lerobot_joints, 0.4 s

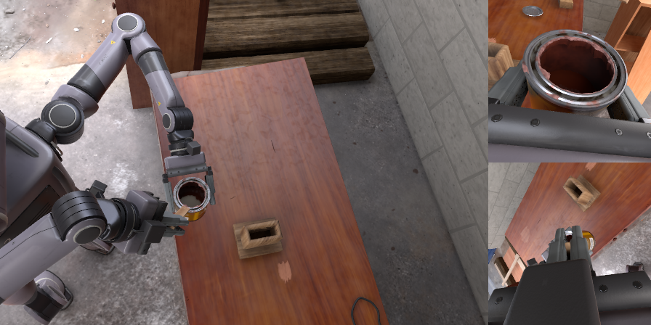R joints 141 -10 -95 55 -58 68 -111, 439 168 1305, 49 48 -73, 17 -87 -46, 8. L joints 76 101 -71 133 -59 25 -28, 410 275 1086, 68 -65 -35, -69 -72 0, 90. Torso joints 353. Camera 528 21 2050, -7 40 -91, 83 53 17
{"right_j1.pos": 141.3, "right_j2.pos": -9.6, "right_j3.pos": -95.0, "right_j4.pos": 54.7, "right_j5.pos": -58.2, "right_j6.pos": 67.9, "right_j7.pos": -111.4, "right_grip.pos": 9, "left_j1.pos": 75.8, "left_j2.pos": 100.8, "left_j3.pos": -71.3, "left_j4.pos": 132.8, "left_j5.pos": -59.2, "left_j6.pos": 24.8, "left_j7.pos": -27.5, "left_grip.pos": 96, "t1.pos": 353.3}

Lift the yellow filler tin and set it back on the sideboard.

{"right_j1.pos": 141.3, "right_j2.pos": -9.5, "right_j3.pos": -95.0, "right_j4.pos": 54.9, "right_j5.pos": -58.3, "right_j6.pos": 67.8, "right_j7.pos": -111.3, "right_grip.pos": 0, "left_j1.pos": 72.7, "left_j2.pos": 91.9, "left_j3.pos": -66.1, "left_j4.pos": 133.5, "left_j5.pos": -74.7, "left_j6.pos": 25.4, "left_j7.pos": -11.6, "left_grip.pos": 85, "t1.pos": 353.5}
